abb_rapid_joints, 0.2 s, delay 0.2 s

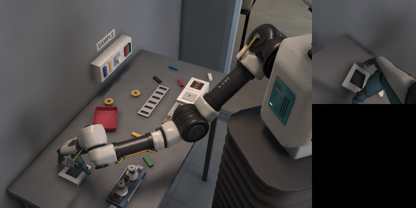R joints 40 -3 48 -32 -64 54, 635 -271 41, 0 0 -100, 71 -71 0, 96, tips 15 -12 123, 24 106 124, 6 106 126, -10 40 66, -21 39 60. Torso joints 440. Base. Camera 579 532 1042, -22 -70 -68, -95 30 0
MoveAbsJ [39.8,-3.0,48.4,-31.8,-64.3,54.2], vmax, fine, tool0;
g_MoveTo 96.0;
Set_thumb [14.7,-11.8,123.1];
Set_index [23.7,106.0,124.2];
Set_middle [6.4,105.8,125.7];
Set_ring [-10.0,40.0,65.6];
Set_little [-21.4,38.8,59.7];
Set_torso [440.4];
Set_base [0.0,0.0,0.0];

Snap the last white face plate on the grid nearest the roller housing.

MoveAbsJ [40.1,-3.0,47.2,-32.1,-63.2,54.9], vmax, fine, tool0;
Set_index [23.6,105.8,124.9];
Set_middle [6.3,106.0,125.7];
Set_ring [-10.0,40.0,65.8];
Set_little [-21.1,38.8,59.2];
Set_base [-0.2,0.0,0.0];
